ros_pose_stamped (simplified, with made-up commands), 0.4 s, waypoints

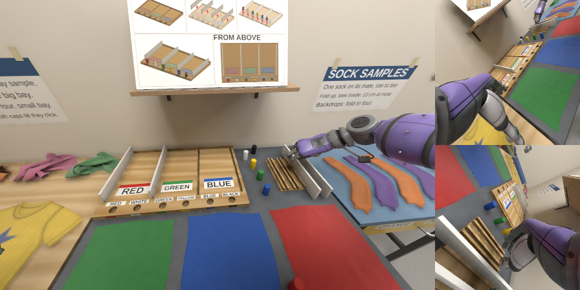R 420 -536 101, 46 -19 -87, 39 92 1, 19, tips 15 30 124, 24 64 125, 6 64 125, -10 41 66. L 400 300 203, 0 0 -100, -64 77 0, 96, tips 15 12 123, 21 -106 124, 4 -106 125, -13 -107 122. Base. Head -28 36. Camera 174 -41 493, 71 -38 -59, -47 -88 0
right_pose: {position: {x: 0.4199, y: -0.5365, z: 0.1006}, orientation: {x: 0.195, y: 0.946, z: -0.049, w: 0.255}}
right_gripper: {position: 0.0189}
right_thumb: {thumb_x: 0.0152, thumb_y: 0.0299, thumb_z: 0.1241}
right_index: {index_x: 0.0236, index_y: 0.0638, index_z: 0.1254}
right_middle: {middle_x: 0.0061, middle_y: 0.0637, middle_z: 0.1252}
right_ring: {ring_x: -0.0101, ring_y: 0.0406, ring_z: 0.0661}
left_pose: {position: {x: 0.4000, y: 0.3002, z: 0.2026}, orientation: {x: -0.341, y: 0.940, z: -0.001, w: 0.001}}
left_gripper: {position: 0.0960}
left_thumb: {thumb_x: 0.0150, thumb_y: 0.0120, thumb_z: 0.1231}
left_index: {index_x: 0.0211, index_y: -0.1057, index_z: 0.1242}
left_middle: {middle_x: 0.0040, middle_y: -0.1062, middle_z: 0.1253}
left_ring: {ring_x: -0.0125, ring_y: -0.1069, ring_z: 0.1215}
base: {forward: 0.0000, left: 0.0000, turn_left: 0.000}
head: {pan: -0.487, tilt: 0.630}

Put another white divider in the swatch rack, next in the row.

right_pose: {position: {x: 0.4061, y: -0.5673, z: 0.0939}, orientation: {x: 0.196, y: 0.946, z: -0.050, w: 0.254}}
right_gripper: {position: 0.0192}
right_thumb: {thumb_x: 0.0155, thumb_y: 0.0289, thumb_z: 0.1236}
right_index: {index_x: 0.0238, index_y: 0.0636, index_z: 0.1258}
right_middle: {middle_x: 0.0061, middle_y: 0.0633, middle_z: 0.1256}
right_ring: {ring_x: -0.0101, ring_y: 0.0407, ring_z: 0.0663}
left_pose: {position: {x: 0.3998, y: 0.3001, z: 0.2023}, orientation: {x: -0.345, y: 0.939, z: -0.001, w: 0.000}}
base: {forward: 0.0000, left: 0.0010, turn_left: 0.000}
